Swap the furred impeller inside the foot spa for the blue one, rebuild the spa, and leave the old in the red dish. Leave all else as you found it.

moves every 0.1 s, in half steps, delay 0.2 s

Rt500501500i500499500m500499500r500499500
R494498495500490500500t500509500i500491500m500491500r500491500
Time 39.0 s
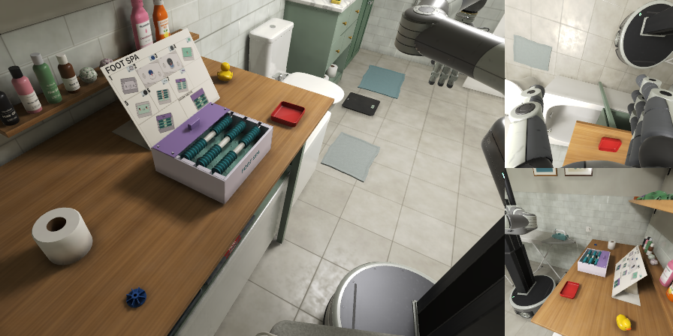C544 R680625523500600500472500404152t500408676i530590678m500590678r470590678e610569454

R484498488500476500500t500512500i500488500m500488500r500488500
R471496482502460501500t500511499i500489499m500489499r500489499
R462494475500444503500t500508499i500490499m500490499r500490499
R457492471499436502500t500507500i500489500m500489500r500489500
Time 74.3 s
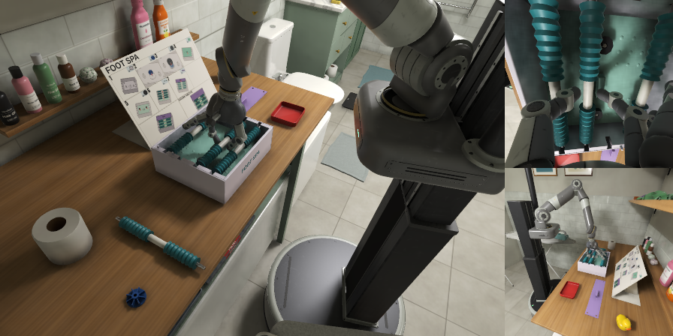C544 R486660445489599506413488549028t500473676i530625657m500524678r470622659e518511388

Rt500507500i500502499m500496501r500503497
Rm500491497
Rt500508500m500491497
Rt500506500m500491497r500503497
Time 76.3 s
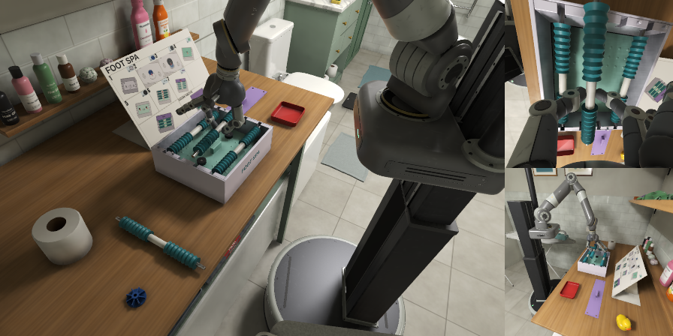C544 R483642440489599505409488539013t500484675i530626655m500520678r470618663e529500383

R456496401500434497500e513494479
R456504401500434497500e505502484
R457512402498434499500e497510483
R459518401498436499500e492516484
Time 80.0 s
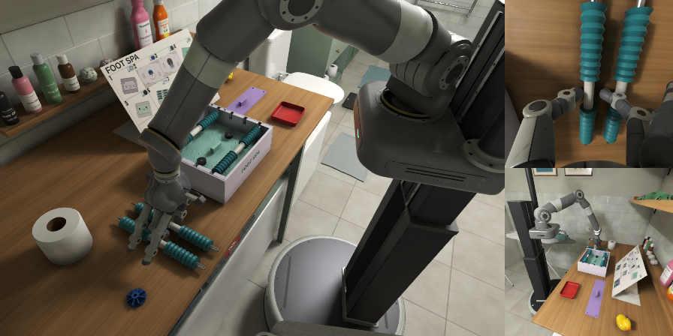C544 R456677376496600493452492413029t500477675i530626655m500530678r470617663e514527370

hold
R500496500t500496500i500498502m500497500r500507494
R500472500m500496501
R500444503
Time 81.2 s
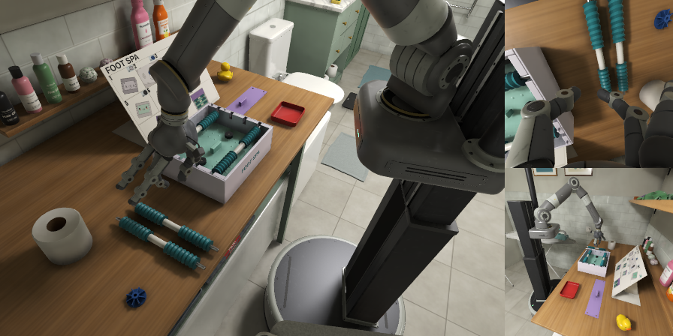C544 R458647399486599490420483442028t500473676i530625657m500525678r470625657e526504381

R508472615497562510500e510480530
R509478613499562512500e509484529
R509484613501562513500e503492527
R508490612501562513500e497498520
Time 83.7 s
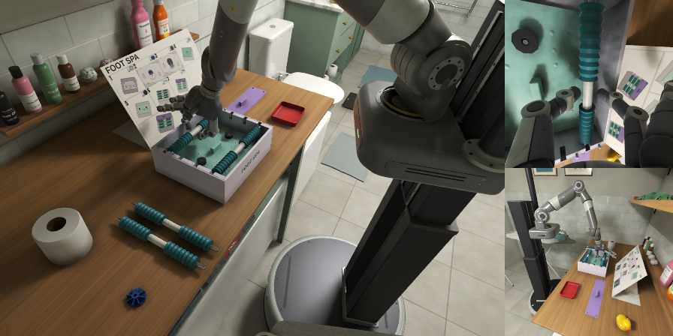C544 R461659458468593518419463546028t500473676i530624657m500525678r470625657e515513400

R500500500
hold
Rt500507501i500502498m500496501r500501499
Rm500491497
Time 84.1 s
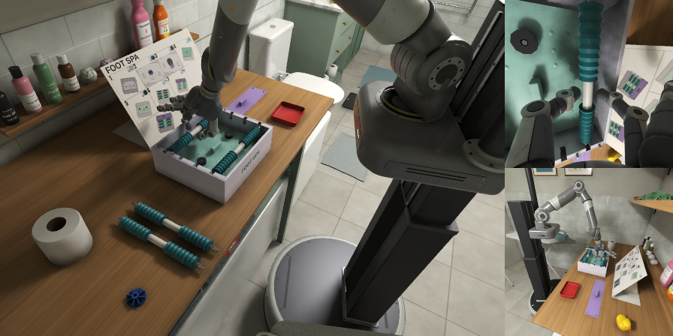C544 R461660458468593519420463546028t500473676i530624657m500525678r470625657e515513399

Rt500508500m500491497
Rt500507499m500491497r500501499
Rt500507499m500491497
Rt500510498
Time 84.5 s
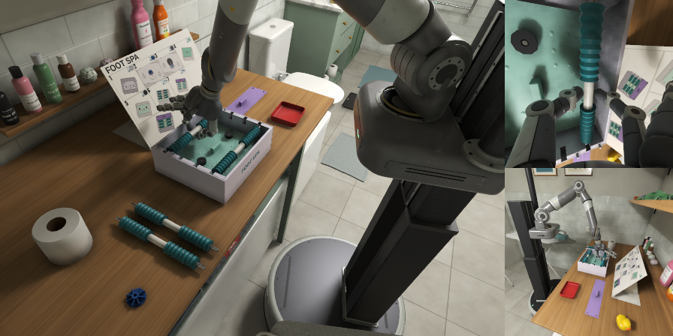C544 R461660458468593519420463546015t500479677i530626655m500518676r470626656e515513399

Rt500511497
Rt500513496
Rt500514495
Rt500515494
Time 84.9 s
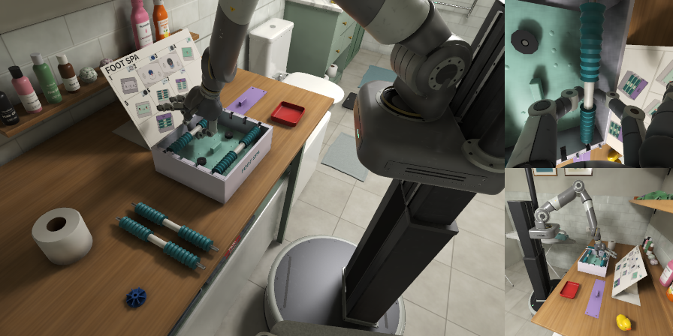C544 R461660458468593519419463546013t500481677i530626655m500517676r470626655e515513399

hold
hold
R499470502
R499442502
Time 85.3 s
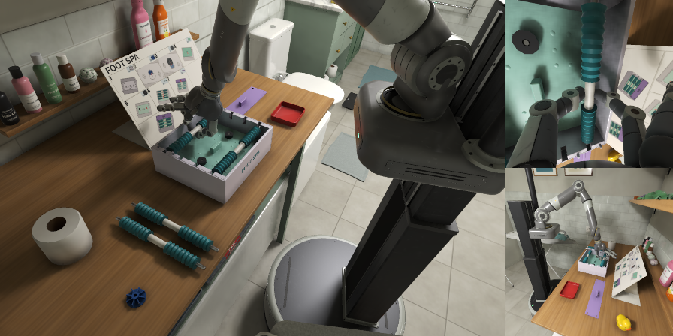C544 R462660458468593519419463546013t500483677i530626655m500518677r470626655e515513399

R499426502
R500428497500496500500
R499442474498484496500
R501458451498470493500
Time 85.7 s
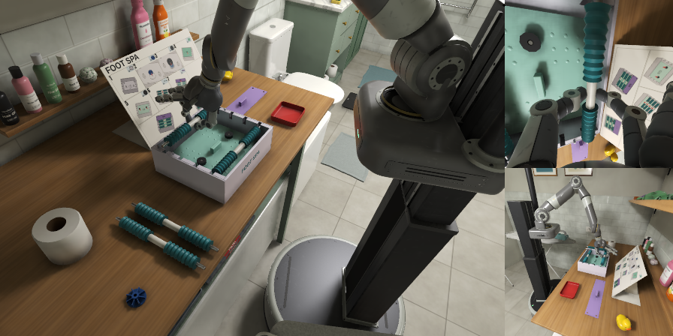C544 R462649458467593519420462546013t500486676i530626655m500521678r470626655e521506399

R503470428497454490500e529474484
R502480412497442488500e523478485
R501488404497436488500e518486486
R500496401498436489500
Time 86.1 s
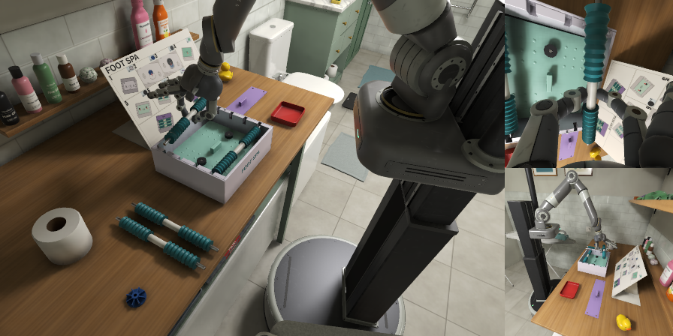C544 R462639445469595508408468521013t500486675i530626655m500522678r470626655e529497395

R500504401499436487500
R500508401502436487500
R500514401504438488500
R499520400504438488500
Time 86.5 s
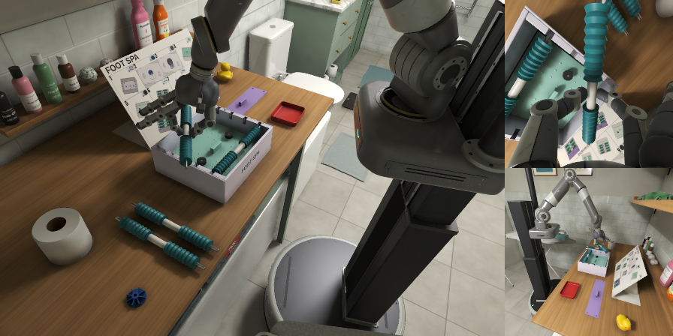C544 R462638423477597494406477474013t500487675i530626655m500522678r470626655e531496391

R500530401505438489500e483526458
R502542402507438490500
R500560411508444493500
R500574428506456495500
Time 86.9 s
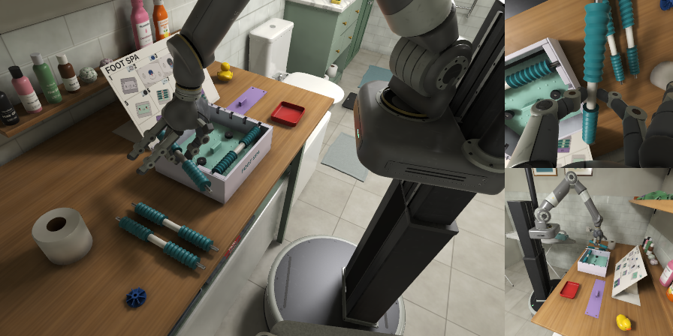C544 R463644401490599491428487432012t500487675i530626655m500522678r470626655e528501382

R501584458502474497500
R500588483500490500500
R501576498499498502500e464550501
R502556501499500502500e473538503
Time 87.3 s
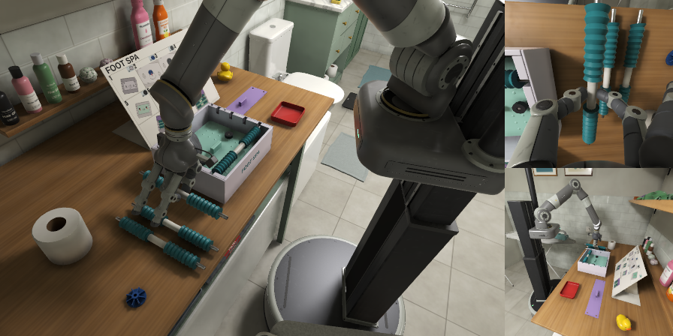C544 R463661387497600493450493414012t500487675i530626655m500522678r470626655e519514378

R500530503
hold
hold
hold
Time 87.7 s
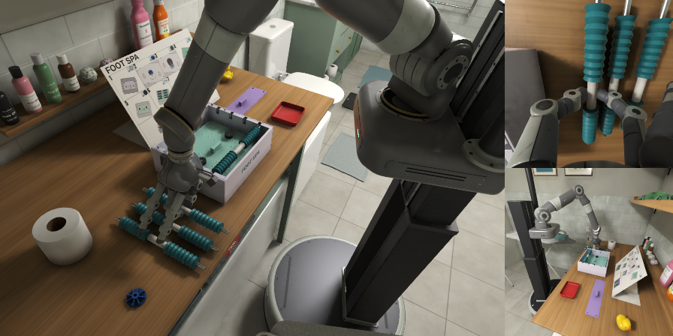C544 R463672387497600493451492413012t500487675i530626655m500522678r470626655e516519378

R503510502502498501500
R504520508
R504524505
R500520503
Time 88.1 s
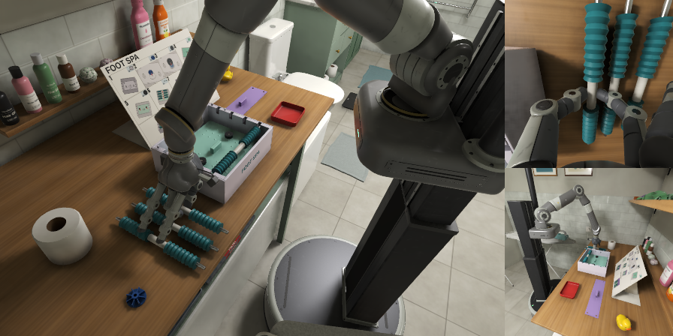C544 R463674388496600494452492413012t500487675i530626655m500522678r470626655e515520379

R500512500
hold
hold
hold
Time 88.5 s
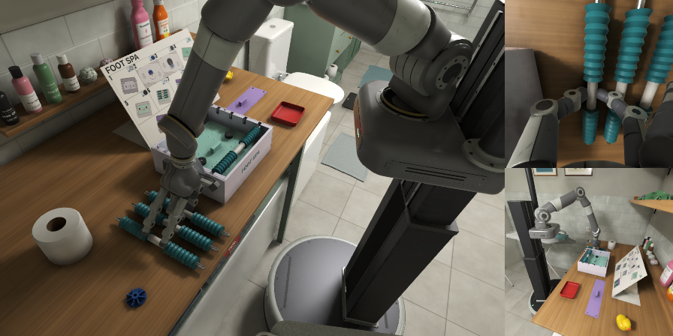C544 R463677388496600494451492413012t500487675i530626655m500522678r470626655e513522379

Rt500494499m500504499
Rt500495498
Rm500504499
R500500500t500493500m500505500
Rt500496501m500507501
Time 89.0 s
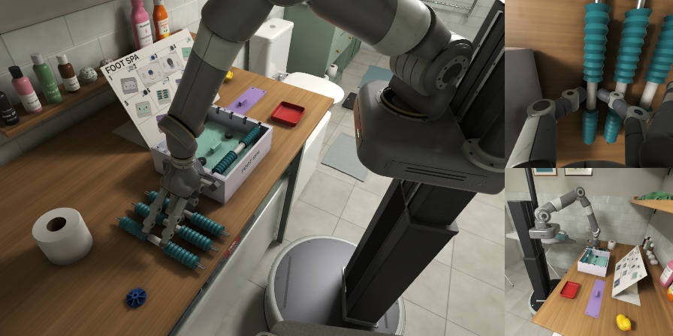C544 R463677388496600494451492413020t500483674i530626655m500526677r470626655e513522379

Rt500498502
hold
hold
Rt500500501
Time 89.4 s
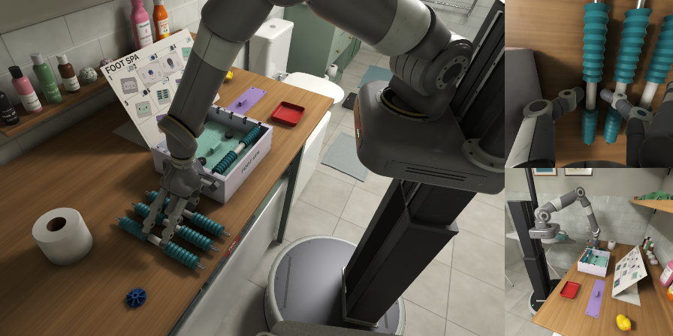C544 R463677388496600494451492413030t500479675i530626655m500532678r470626655e513522379

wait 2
R500470500t500494500i500498502m500495500r500498501
R500436500
R503408502500502500500m500495500r500499501
R509396511501508498500m500499500e556434481
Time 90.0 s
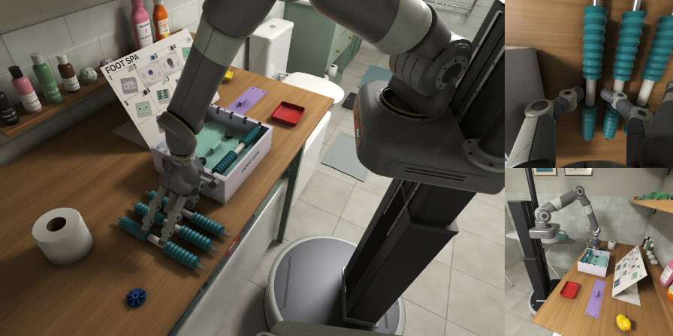C544 R463670388495600494451492413030t500476676i530625656m500529678r470624657e516517379

R519398529506528495500t500502499i500499501m500496499r500500501e561440470
R532410548509546491500t500499500i500500499m500497500r500500501e556452467
R541430562511556488500t500503499i500499501m500494498r500498502e542470469
R544450569511564485500t500508498i500496503m500488497r500495504e527486473
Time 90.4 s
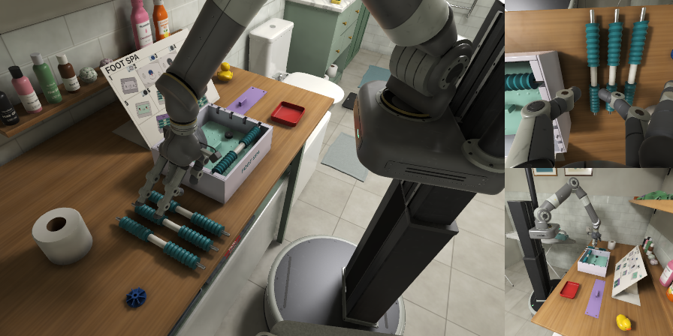C544 R468649394497600498435496424028t500475675i530624658m500526678r470625656e529503374

R544466572511566485500t500499501i500501499m500500501r500500499
R544474572509564484500t500497501i500501499r500503497
R547480571506564482500m500506502r500503497
R547486574504566481500
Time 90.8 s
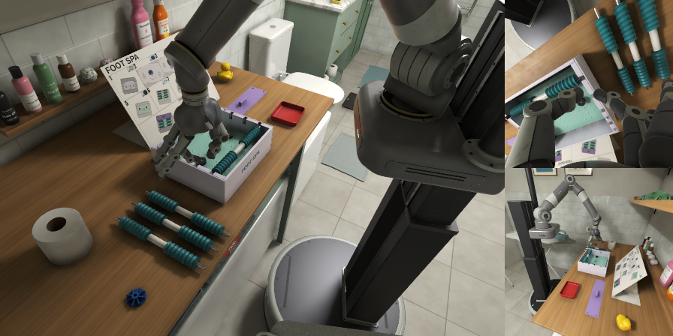C544 R476640408506600503409506458019t500477675i530623659m500520677r470619662e533501371

R545494575501564481500r500503497e469526512
R545500575500564483500r500503497
R544506572497564483500r500503497
R544512569496558485500
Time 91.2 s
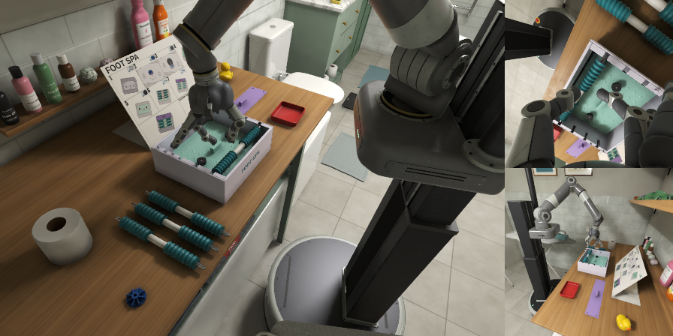C544 R487638424519598498402519506028t500474676i530625657m500524678r470618663e529504373

R534522555497546488500
R521530535496532492500r500506495
R511540515498514496500e469536515
R504544505r500506495
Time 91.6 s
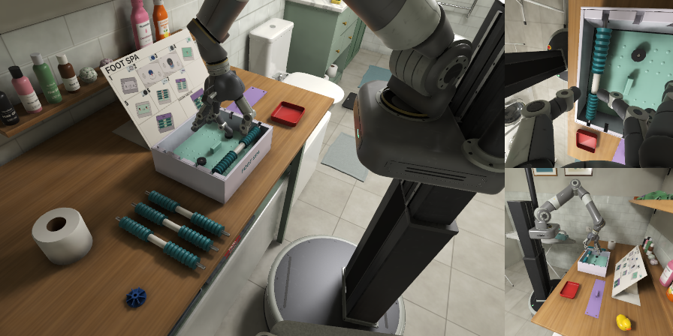C544 R496641437526596486415530544028t500473676i530625657m500524678r470615665e520511382

R500530500r500505496
Rr500505496
Rr500505496
Rr500504496
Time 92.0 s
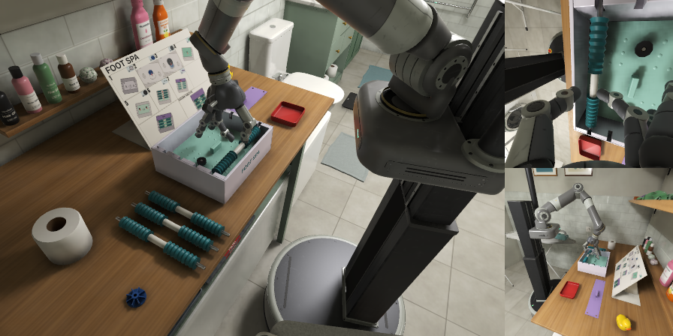C544 R496649438527595485417531546028t500473676i530625657m500524678r470620661e515517385

R500504500r500503497
R502528501
R502552501
R500552500
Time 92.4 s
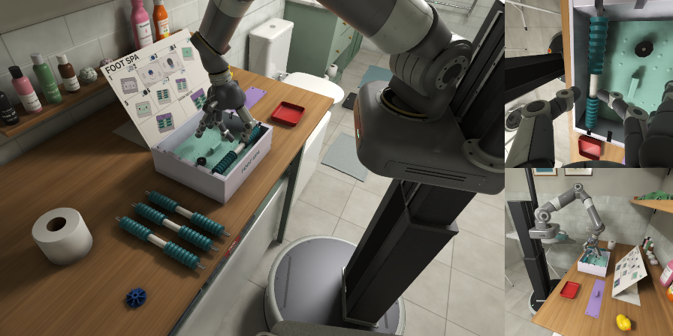C544 R497651438527595485417531546028t500473676i530625657m500524678r470624657e514519385

R499538502
R502518501
hold
hold
